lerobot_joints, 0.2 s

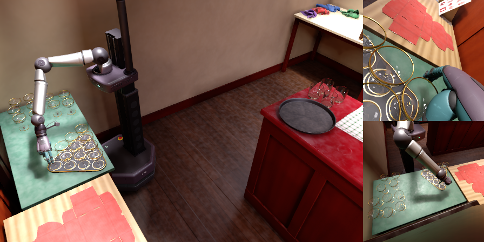R joints 24 89 49 74 -37 20 -54, 611 162 109, 0 0 -100, 42 91 0, 96, tips 16 -12 123, 24 106 124, 6 106 126, -10 40 60, -22 39 54. Torso joints 836. Base. Camera 893 1605 1483, -53 -53 -66, -71 70 0
{"j1.pos": 23.9, "j2.pos": 89.5, "j3.pos": 49.3, "j4.pos": 73.8, "j5.pos": -37.4, "j6.pos": 20.0, "j7.pos": -53.6, "grip.pos": 100, "thumb_x.pos": 15.6, "thumb_y.pos": -12.0, "thumb_z.pos": 123.1, "index_x.pos": 23.8, "index_y.pos": 105.8, "index_z.pos": 124.0, "middle_x.pos": 6.1, "middle_y.pos": 106.1, "middle_z.pos": 125.5, "ring_x.pos": -9.7, "ring_y.pos": 40.4, "ring_z.pos": 59.6, "little_x.pos": -21.8, "little_y.pos": 39.5, "little_z.pos": 53.6, "t1.pos": 836.0, "forward.pos": 0.0, "left.pos": 0.0, "turn_left.pos": 0.0}

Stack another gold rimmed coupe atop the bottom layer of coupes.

{"j1.pos": 23.9, "j2.pos": 89.4, "j3.pos": 49.4, "j4.pos": 73.7, "j5.pos": -37.4, "j6.pos": 20.0, "j7.pos": -53.6, "grip.pos": 100, "thumb_x.pos": 15.3, "thumb_y.pos": -12.3, "thumb_z.pos": 123.3, "index_x.pos": 23.7, "index_y.pos": 106.1, "index_z.pos": 123.8, "middle_x.pos": 6.0, "middle_y.pos": 106.6, "middle_z.pos": 125.6, "ring_x.pos": -9.7, "ring_y.pos": 41.4, "ring_z.pos": 63.6, "little_x.pos": -21.8, "little_y.pos": 40.5, "little_z.pos": 57.6, "t1.pos": 836.0, "forward.pos": -0.1, "left.pos": -0.1, "turn_left.pos": 0.0}
